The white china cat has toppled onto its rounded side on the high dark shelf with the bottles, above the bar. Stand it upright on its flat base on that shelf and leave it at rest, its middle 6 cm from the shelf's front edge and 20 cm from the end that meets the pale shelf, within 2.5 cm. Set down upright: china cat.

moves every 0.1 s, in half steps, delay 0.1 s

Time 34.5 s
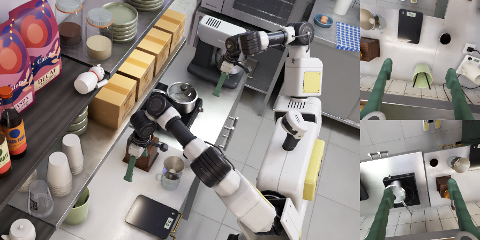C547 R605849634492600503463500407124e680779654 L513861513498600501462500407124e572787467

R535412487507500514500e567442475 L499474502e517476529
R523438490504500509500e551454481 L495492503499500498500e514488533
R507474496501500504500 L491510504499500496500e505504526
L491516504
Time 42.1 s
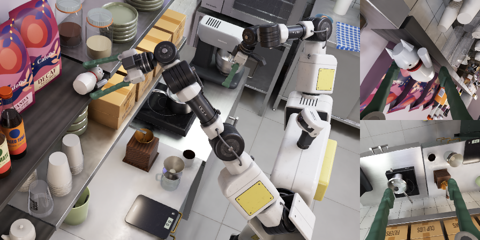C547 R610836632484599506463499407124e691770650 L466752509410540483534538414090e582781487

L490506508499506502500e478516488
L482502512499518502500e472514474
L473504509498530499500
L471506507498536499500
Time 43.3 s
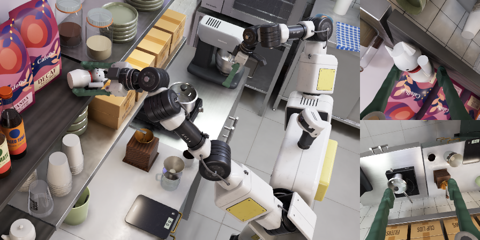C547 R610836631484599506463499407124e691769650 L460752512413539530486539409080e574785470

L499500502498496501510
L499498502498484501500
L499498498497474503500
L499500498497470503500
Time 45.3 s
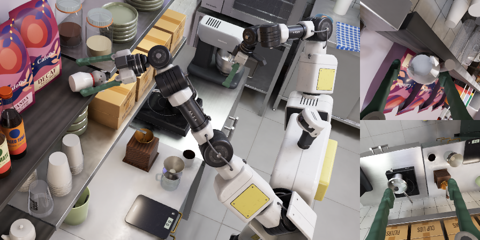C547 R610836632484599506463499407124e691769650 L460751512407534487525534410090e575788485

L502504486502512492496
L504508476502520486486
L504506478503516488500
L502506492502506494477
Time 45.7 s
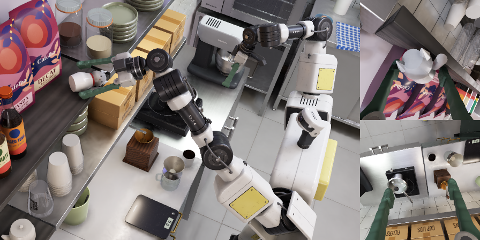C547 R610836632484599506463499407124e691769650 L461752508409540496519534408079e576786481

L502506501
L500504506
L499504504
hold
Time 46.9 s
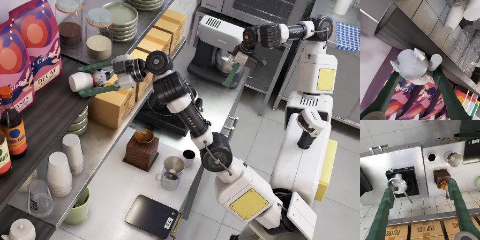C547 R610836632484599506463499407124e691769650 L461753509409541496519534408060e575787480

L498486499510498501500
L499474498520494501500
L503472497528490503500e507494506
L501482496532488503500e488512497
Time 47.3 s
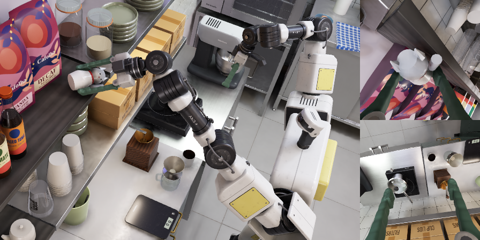C547 R610836632484599506463499407124e691769650 L461749508409541498522546414060e578784481

L496498493535486501500e483518495
L496498491535486499500
L495506488536488497500
L497504489535488499500
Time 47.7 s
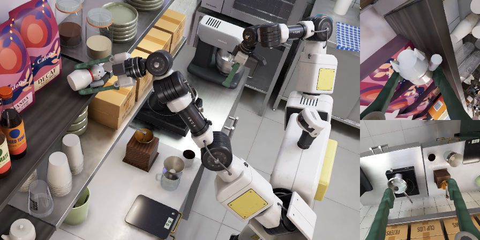C547 R610836632484599506463499407124e691769650 L460749506409541500530566431060e575787480

L497496487535488501500
L497494487535488499500
L495494486535488499500
L497494487535486499500
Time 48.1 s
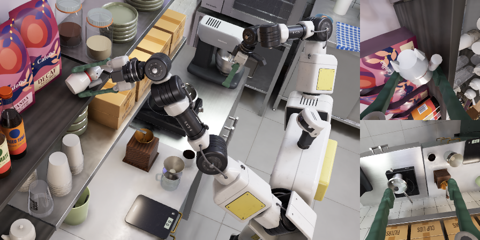C547 R610836632484599506463499407124e691769650 L459748503409541503535582454060e572789479

L495496486535486499500
L496496484535486499500
L495498482535488499500
L495498482535488499500
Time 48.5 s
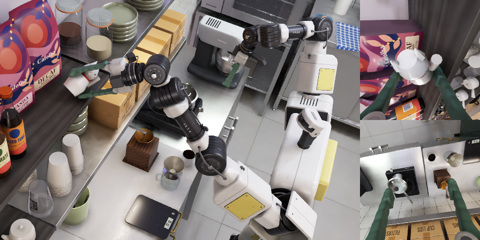C547 R610836632484599506463499407124e691769650 L458748500409541505539590481060e571791478

L495496482535486499500
L495496482534486497500
L496496484534488499500
L498494485535488499500
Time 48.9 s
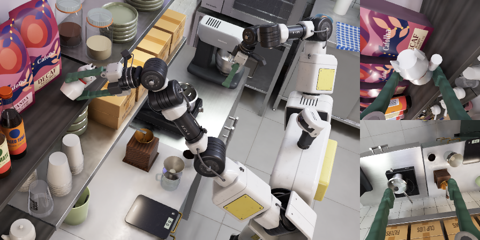C547 R610836632484599506463499407124e691769650 L457747496409540507541591509060e571790477

L495500482536488497500
L495498482536488497500e496496491
L494500484534488497500e497500489
L496500484534488497500
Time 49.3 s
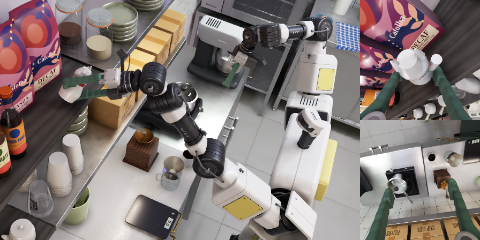C547 R610836632484599506463499407124e691770650 L456747493409540510541584536060e570791475

L500496485536488495500
L499498487536488495500
L499500489535488495500
L495506488535486495500
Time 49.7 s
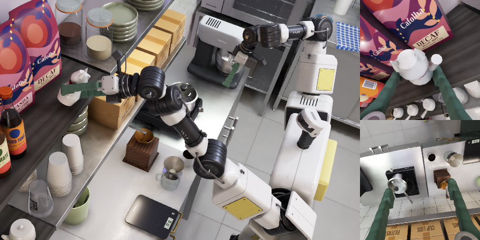C547 R610836632484599506463499407124e691770650 L455747490409540513539570560060e571789474

L495506488535486495500
L496508491533488492500
L498506493533488492500
L502502494535486495500
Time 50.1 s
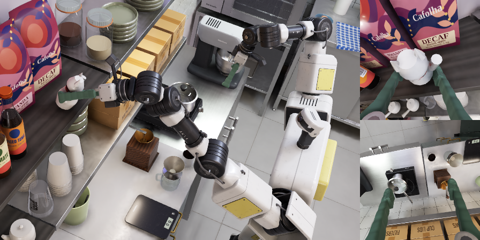C547 R610836632484599506463499407124e691770650 L454749487410541515536550579060e573787474

L501502496535486495500
L501502498533488494500
L501500498520494495500
L501502498507498498500
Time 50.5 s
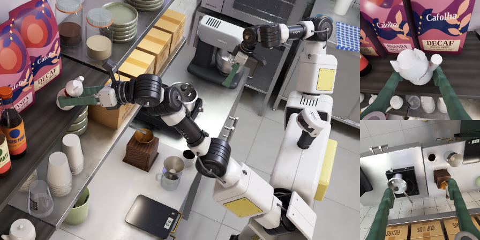C547 R610836632484599506463499407124e691770650 L454749487410541517530530591060e573786474

L501498498
hold
hold
hold
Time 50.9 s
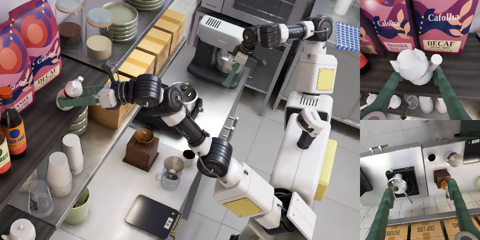C547 R610836632484599506463499407124e691770650 L454749487410541517530529591060e574786473

hold
L500506500
L501512498
L500512500
L499508502500500500504
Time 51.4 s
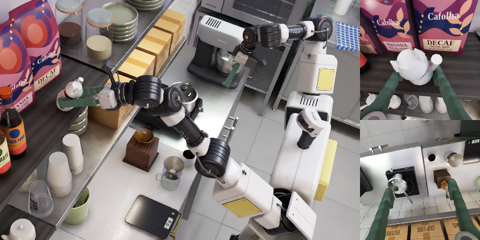C547 R610836632484599506463499407124e691770650 L454750486410541517530529591060e571790475

L498506501
L493508502
L489510503
L487512503
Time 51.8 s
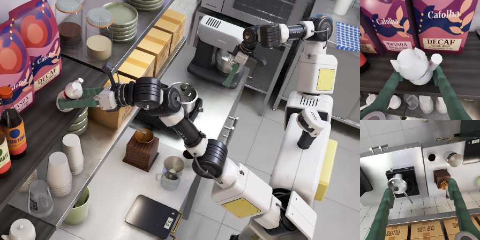C547 R610836632484599506463499407124e691770650 L454751487410540517530530591060e571790475

L487512503
L487514503
L489512501
L494508500
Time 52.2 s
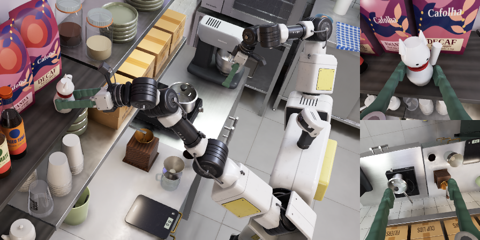C547 R610836632484599506463499407124e691770650 L451752487410540517530529591060e571789474

L494508500
hold
hold
L496502501500500500500
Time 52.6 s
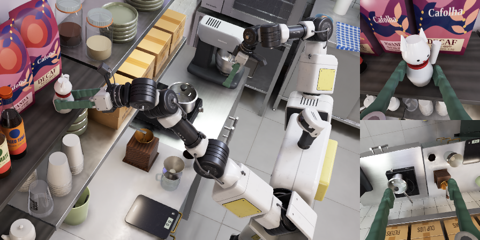C547 R610836632484599506463499407124e691770650 L451752487410540517530529591060e571789474

hold
hold
hold
hold
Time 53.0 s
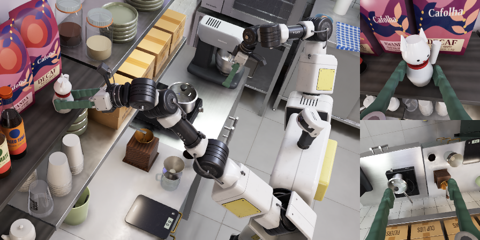C547 R610836632484599506463499407124e691770650 L451752487410540517530529591060e571789474

L500500500
hold
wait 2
L500500500500500500516
hold
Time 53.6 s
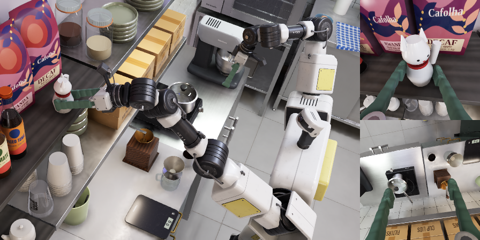C547 R610836632484599506463499407124e691770650 L451752487410540517530529591060e571789474

hold
hold
L500500500500500500514
L507496498
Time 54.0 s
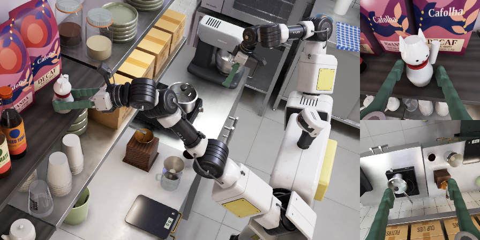C547 R610836632484599506463499407124e691770650 L451752487410540517530529591079e571789474

L518488496498500501513
L533474494498500499500
L543460493501500498508
L557444489500500500500
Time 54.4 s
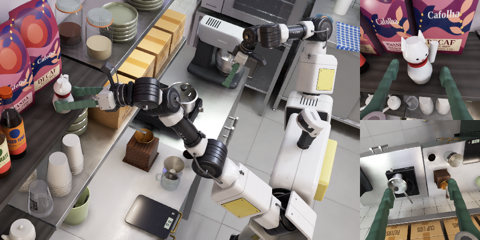C547 R610836632484599506463499407124e691770650 L457747486410540517530529591104e573787475

L561440488499500502507
L561436488
L556440490501500502500
L537464493
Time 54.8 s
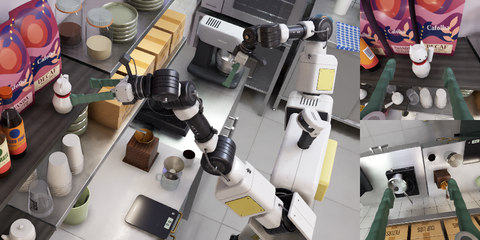C547 R610836632484599506463499407124e691770650 L469735484410539517530530591111e579780473

L511488499
hold
hold
L500500500
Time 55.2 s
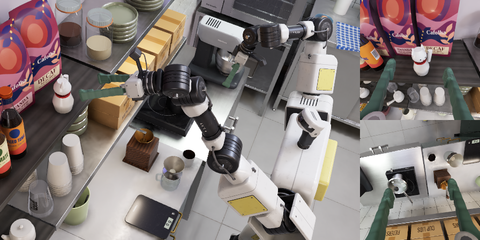C547 R610836632484599506463499407124e691770650 L471732483409539517530529591111e580779473

hold
hold
hold
hold
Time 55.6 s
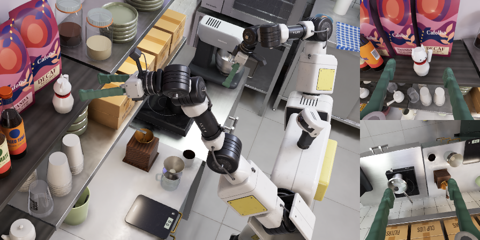C547 R610836632484599506463499407124e691770650 L472732483409539517530529591111e580779473

hold
hold
hold
hold
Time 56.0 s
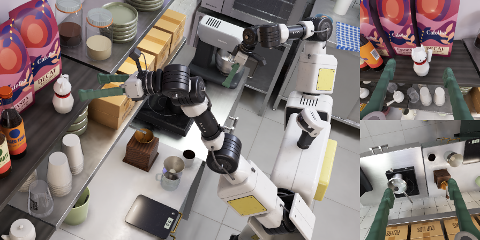C547 R610836632484599506463499407124e691770650 L472732483409539517530529591111e580779473

hold
hold
hold
hold
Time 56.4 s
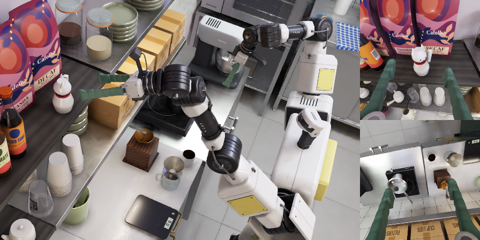C547 R610836632484599506463499407124e691770650 L472732483409539517530529591111e580779473

done
